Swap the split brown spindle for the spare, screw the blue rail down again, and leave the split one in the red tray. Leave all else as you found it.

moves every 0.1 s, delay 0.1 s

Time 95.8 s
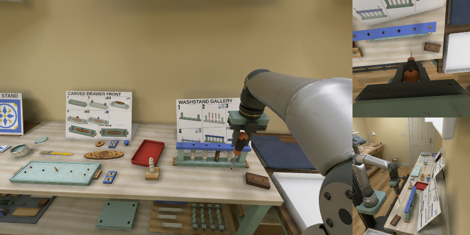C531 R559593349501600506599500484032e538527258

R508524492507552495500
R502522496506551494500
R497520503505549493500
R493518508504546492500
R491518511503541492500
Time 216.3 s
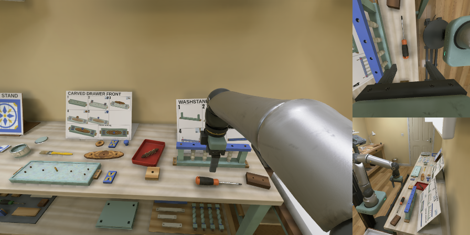C531 R530603340500600500495500400079e533527251

hold
hold
hold
hold
hold
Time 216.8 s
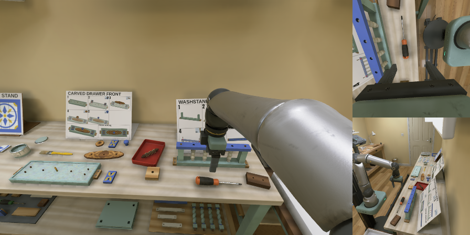C531 R530603340500600500495500400079e533527251

done
